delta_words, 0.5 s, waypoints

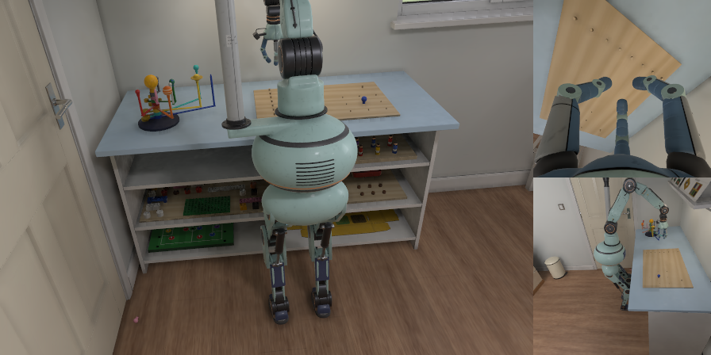R 9 551 1750, -1 100 0, -12 0 99, 35, tips 0 -26 147, 22 13 146, -22 13 147. Base. Camera 1536, -3 54 84, 100 5 0

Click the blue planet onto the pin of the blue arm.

R right 187 down 47 near 15 cw 5 tipright 1 open 1t500500500i499499500m500500500
